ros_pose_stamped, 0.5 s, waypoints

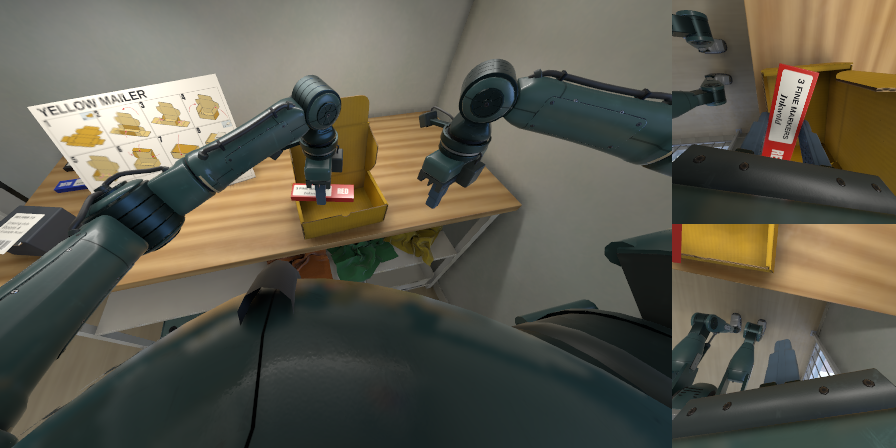R 362 -279 959, -1 0 -100, 42 -91 0, 0. L 471 -65 926, 7 -1 -100, 97 -25 7, 41. Base. Head -13 54. Camera 101 -16 1302, 58 -13 -81, -22 -98 0
right_pose: {position: {x: 0.3616, y: -0.2794, z: 0.9589}, orientation: {x: 0.977, y: 0.215, z: -0.008, w: 0.001}}
right_gripper: {position: 0.0000}
left_pose: {position: {x: 0.4706, y: -0.0650, z: 0.9256}, orientation: {x: 0.790, y: 0.612, z: 0.028, w: 0.026}}
left_gripper: {position: 0.0407}
base: {forward: 0.0000, left: 0.0000, turn_left: 0.000}
head: {pan: -0.219, tilt: 0.937}

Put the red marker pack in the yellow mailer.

right_pose: {position: {x: 0.3616, y: -0.2795, z: 0.9588}, orientation: {x: 0.977, y: 0.215, z: -0.008, w: 0.000}}
right_gripper: {position: 0.0002}
left_pose: {position: {x: 0.5030, y: -0.1089, z: 0.8946}, orientation: {x: 0.695, y: 0.719, z: 0.002, w: 0.001}}
left_gripper: {position: 0.0352}
base: {forward: 0.0002, left: 0.0000, turn_left: 0.000}
